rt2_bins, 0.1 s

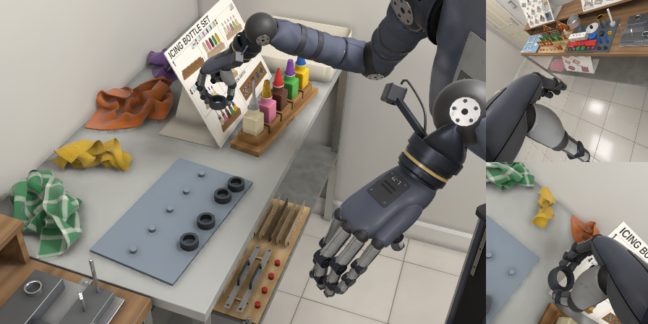R 363 -557 207, 0 0 -100, 70 -72 0, 35, tips 15 19 124, 24 69 125, 7 70 125, -10 41 57, -21 40 52. L 498 201 437, 0 0 -100, -100 0 0, 96, tips 15 12 123, 21 -106 124, 4 -106 125, -13 -107 122, -28 -104 102. Camera 856 610 997, -34 -71 -62, -90 44 0

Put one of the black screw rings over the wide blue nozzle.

0 112 120 133 128 128 134 201 128 128 128 128 128 128 128 128 128 128 128 128 128 129 127 128 128 128 128 128 128 0 128 128 128 128 128 128 128 128 128 128 128 128 128 128 128
